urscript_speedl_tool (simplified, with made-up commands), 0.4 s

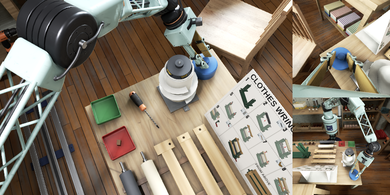R 173 947 600, 52 84 -18, -33 0 -94, 50. Camera 1034, -8 91 41, 100 8 0

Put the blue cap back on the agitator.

speedl(in_tool([-0.001, 0.000, 0.000, 0.00, 0.00, 0.00]), a=5)
rq_move(241)
